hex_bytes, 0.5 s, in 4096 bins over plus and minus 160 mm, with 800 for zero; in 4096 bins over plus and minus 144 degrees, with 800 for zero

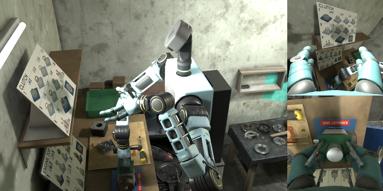R -131 1158 1107, 0 100 0, 6 0 -100, 58, tips 19 -37 131, 19 37 131, -19 37 131, -19 -37 131. L -136 666 953, -82 32 47, 41 -24 88, 112, tips 19 66 131, 19 -66 131, -19 -66 131, -19 66 131. Base. Camera 1305, -2 55 83, 100 3 0

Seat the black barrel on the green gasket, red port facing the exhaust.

8008008008008008004CB8007A180280088B80180088680280077A803800800800800800800000800800800800800800800800800800800800800800800
